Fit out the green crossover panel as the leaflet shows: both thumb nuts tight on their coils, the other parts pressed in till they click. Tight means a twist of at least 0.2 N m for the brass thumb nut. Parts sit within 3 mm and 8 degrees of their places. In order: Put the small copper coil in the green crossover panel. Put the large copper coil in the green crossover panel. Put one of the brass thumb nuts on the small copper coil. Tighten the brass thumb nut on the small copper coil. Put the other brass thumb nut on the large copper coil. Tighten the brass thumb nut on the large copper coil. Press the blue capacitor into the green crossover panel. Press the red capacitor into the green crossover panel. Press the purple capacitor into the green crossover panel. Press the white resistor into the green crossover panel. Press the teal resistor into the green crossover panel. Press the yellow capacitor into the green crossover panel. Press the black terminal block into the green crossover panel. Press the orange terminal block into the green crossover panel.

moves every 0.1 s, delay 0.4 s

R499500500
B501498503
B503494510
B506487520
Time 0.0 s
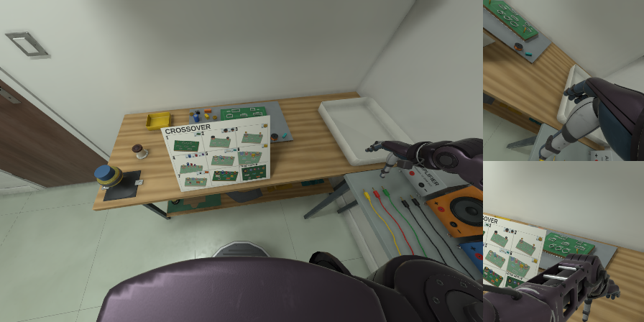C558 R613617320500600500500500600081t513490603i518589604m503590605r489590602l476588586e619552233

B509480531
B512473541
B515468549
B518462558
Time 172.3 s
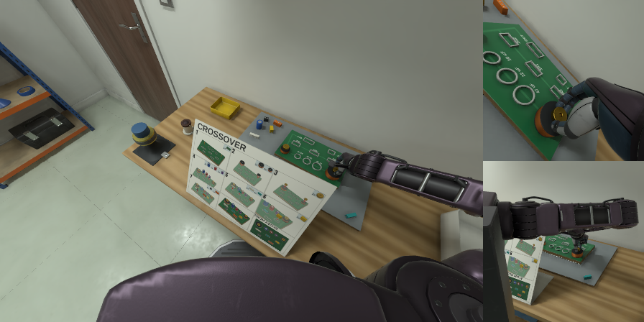C558 R592637324499600500559500581019t512523605i520555606m505556605r492536547l482535543e615562258

R500499500500517499500e489478527
R500499499500508499500t502511497i499493498m499495498
Ri499494498
Rt502510497i499495498
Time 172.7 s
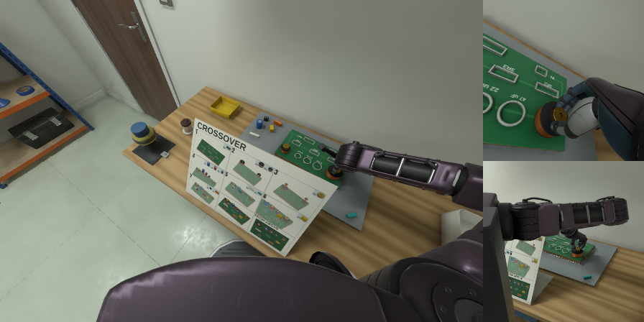C558 R592637324499600500588501547020t513523605i520555605m506556605r492536547l482535543e611559270

Rt501510497m500496499
R499499499500498500500t500506499i500497500m500498500
R499499499500494500500t500501500i500499500m501500500
R499499499500483500500t500498500i500502500m500502500
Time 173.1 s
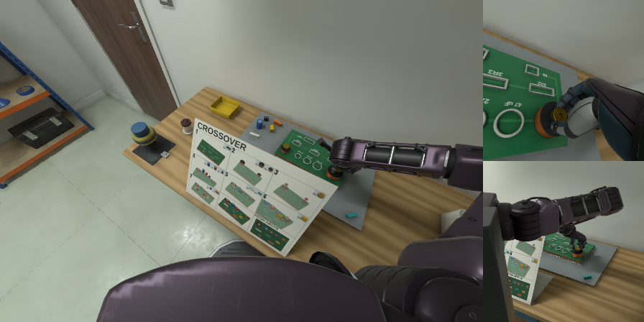C558 R592637323500600500593500537020t513523605i520555605m505555605r492536547l482535543e609556273

R499500500500463500500t500496500i500504500m500504500
R499500500500447500500t499495500i500505500m500505500e519504453
R500499499500439500500m500503500
R500498498501440500500t500498500r500500502l500498502
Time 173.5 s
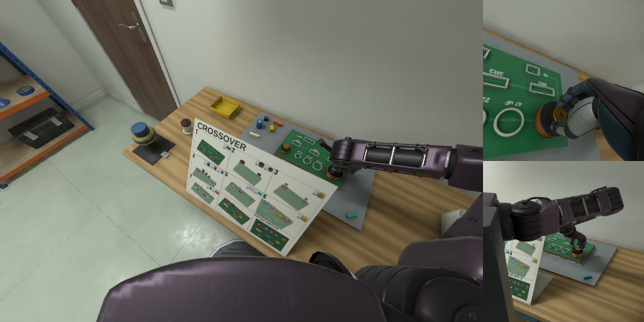C558 R592636323500600500591500542021t513522605i520556606m505556605r492536547l482535543e610556271

R499498499501445500500r500498505l500498505
R498499500501451501500r500499503l500499503
R499499501501459501500t500501500r500498505l500500502
R500499501501465501500m500501500r500499504l500500501
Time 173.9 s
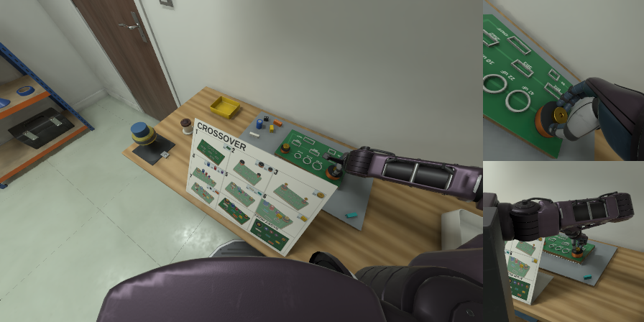C558 R592637324500600499545501589031t513517605i520561606m505560605r492536547l482535543e616557254

R500499501501470500500
R499499501501472500500l500500501
R499499501500472500500r500500501l501500501
R499500500500469500500l501500501
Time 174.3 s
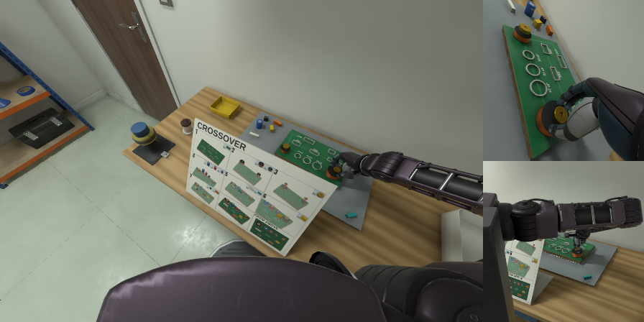C558 R592637323500600499485501599031t513517605i520561606m505560605r492534552l482533546e618556249

R498499500500466500500l500500501
R497499500501464500500l500500502
R498499500500458500500e493512520
R498499500500448500500
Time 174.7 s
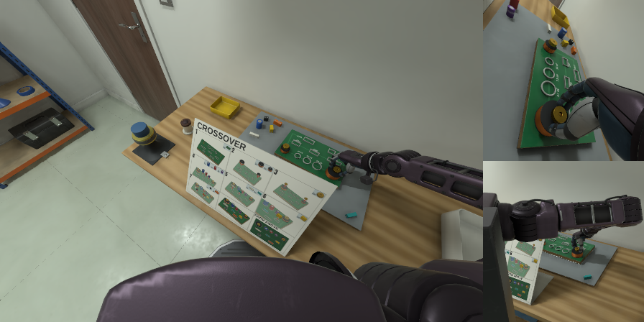C558 R592637324500600499450501586030t513518605i520561606m505561605r492534555l482533548e617556252

R498500499500441500500
R498499501500438501500
R498499500500451500500
R499499500500474500500
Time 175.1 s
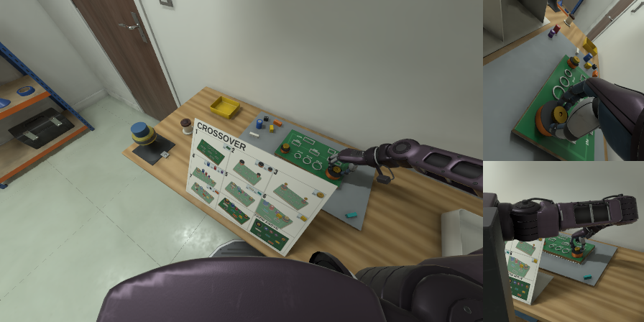C558 R592636324501600500414501550030t513518605i520561606m505561605r492534555l482533550e615560259

R500499499500492499500
hold
hold
Rt500506500i500493500m500495500
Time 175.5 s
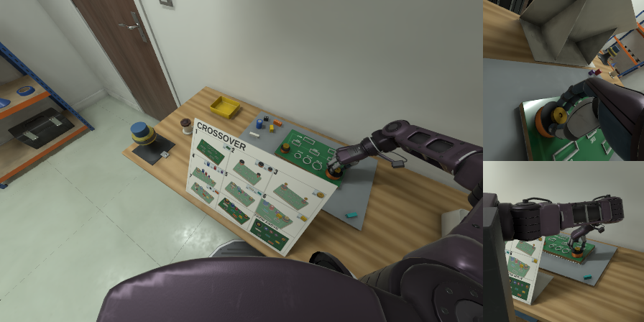C558 R592636323499600500402499482030t513518605i520561606m505561605r492534555l482533550e609563272

hold
Rt500506499
Rt500501499m501500500
Rt501511497i499494498m500496499r500500499l500500499
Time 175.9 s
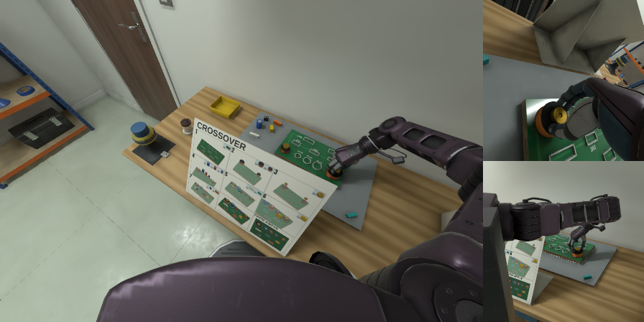C558 R592636324500600500402500479030t513518605i520561606m505561605r492534555l482533550e608563273

Rt502520494i498489497m500492497r500500497l500500498
R499500499500505500500t502525491i498487496m499489496l501500498
R499500499500523500500i498487496l501501498e509494484
R499500499500542500500t503523492r500500498l501501498
R499499499500553500500t503518495i498490497m500493498r500500498
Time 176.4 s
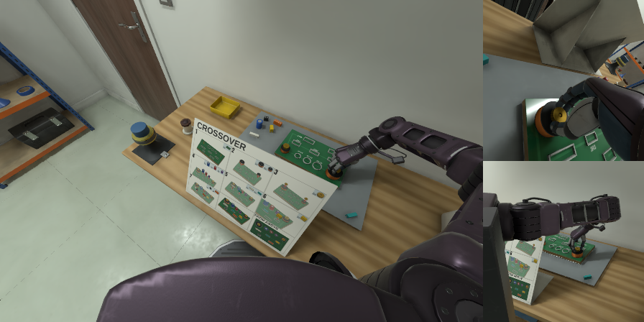C558 R592636323500600500402500479020t513523604i520555606m505556605r492534554l482533549e609563273

R499499499500555500500t503514496i498491497m500495498r500500498l500500498
R499500499500553500500i498492497r500500498l500500498
R500500499500549500500t503512497i498493498m500496499r500500498
R499500500500542500500t503511497r500500498l500500498
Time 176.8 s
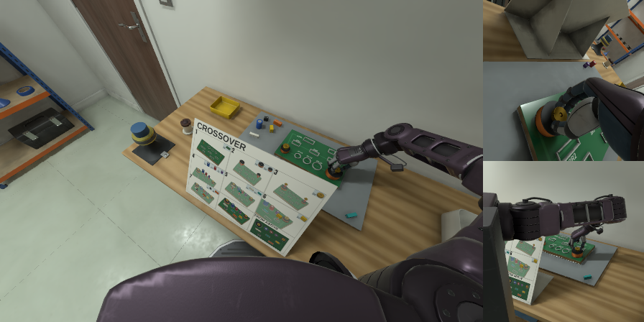C558 R592637324500600500403500523018t512524604i521554606m505555605r492534551l483534547e613561263

R499499500501535500500t503512497i498491498m500495498r500501498
R499500500501530500500t502513497m500494498l500501499
R499500499500529500500t502509498i499493498m500496499l500501499
R498500499500530500500i499492498r499501499
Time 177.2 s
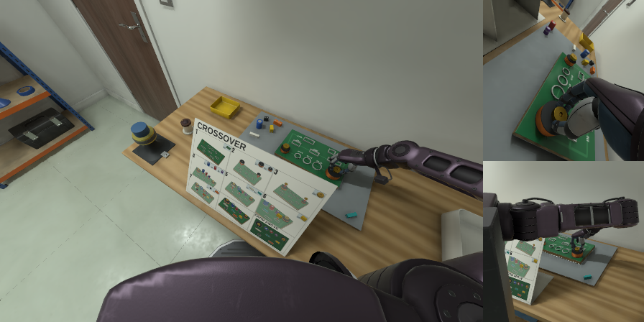C558 R592637323500600499438501578019t512524604i520555606m505556605r492534549l482534544e617558251

R499500500500532500500l500501499
R499500500500533500500t502510497m500496498
R499500500500537500500r500501499
R499500500500545500500
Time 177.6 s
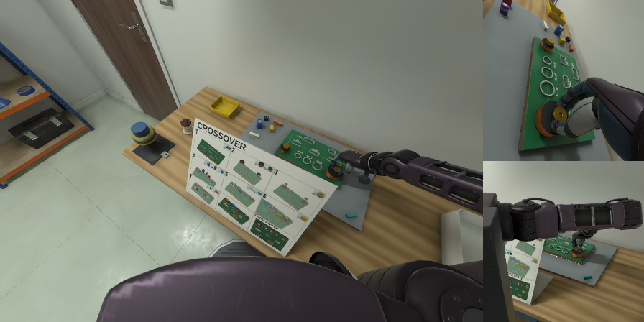C558 R592637323500600499472501596020t512524605i520555606m505556605r492535548l482535543e618558248

R499499500500553500500t503511497m500495498r500501500
R499499500500556499500t503514496i498490497m500493498e491507534
R500499500500551499500t504516496
R500499500500541499500i498489497
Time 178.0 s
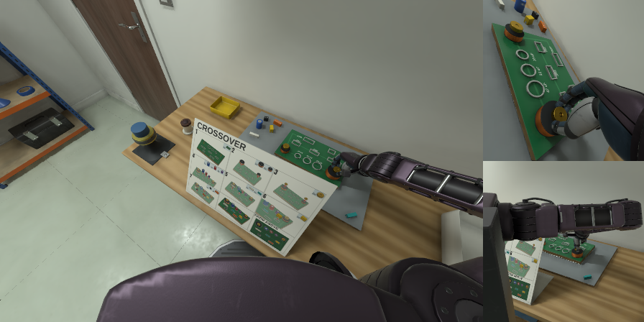C558 R592637323499600499521501598020t512524604i521555606m505556605r491536547l482535542e617559250

R499500500500531499500i498490497e490503526
R498500500499527500500t503514496i498491497m500495498e489492529
R499500500499524500500t502510497i498493498m500497499e487479533
R500499500499517499500
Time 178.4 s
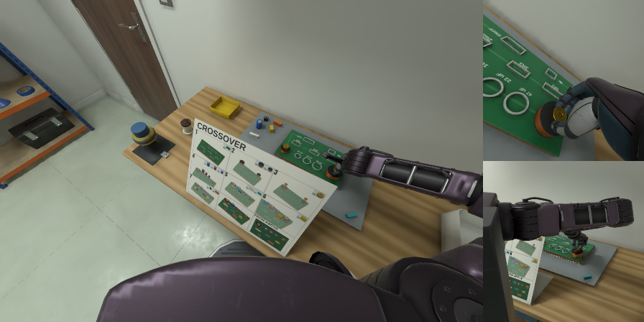C558 R592637323499600501576500565019t513523605i521554606m505555605r491536547l482535542e614562261

Rt502509498
Rt503512497
Rt503513496i499492497m500496498
Rt503514496
